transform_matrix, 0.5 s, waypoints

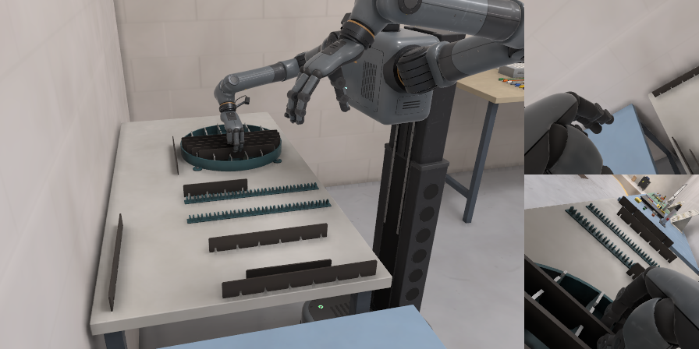R 420 -354 66, 2 6 -100, 3 100 6, 4, tips 17 37 124, 25 58 124, 6 57 125, -13 42 56. L 469 415 454, 0 1 -100, -100 -9 -1, 96, tips 17 13 122, 29 -106 123, 6 -107 125, -18 -107 121. Base. Camera 850 1177 725, -29 -85 -44, -94 33 0
right matrix: -0.999 0.031 0.021 0.420 0.033 0.998 0.055 -0.354 -0.019 0.056 -0.998 0.066; gripper: 0.004; thumb: 0.017 0.037 0.124; index: 0.025 0.058 0.124; middle: 0.006 0.057 0.125; ring: -0.013 0.042 0.056
left matrix: 0.088 -0.996 0.005 0.469 -0.996 -0.088 0.006 0.415 -0.006 -0.005 -1.000 0.454; gripper: 0.096; thumb: 0.017 0.013 0.122; index: 0.029 -0.106 0.123; middle: 0.006 -0.107 0.125; ring: -0.018 -0.107 0.121
base: 0.000 0.000 0.000

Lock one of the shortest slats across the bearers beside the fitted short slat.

right matrix: -0.999 0.033 0.010 0.420 0.034 0.997 0.064 -0.354 -0.008 0.065 -0.998 0.078; gripper: 0.012; thumb: 0.017 0.032 0.124; index: 0.024 0.060 0.125; middle: 0.006 0.061 0.125; ring: -0.013 0.040 0.066
left matrix: 0.088 -0.996 0.005 0.468 -0.996 -0.088 0.006 0.415 -0.005 -0.006 -1.000 0.454
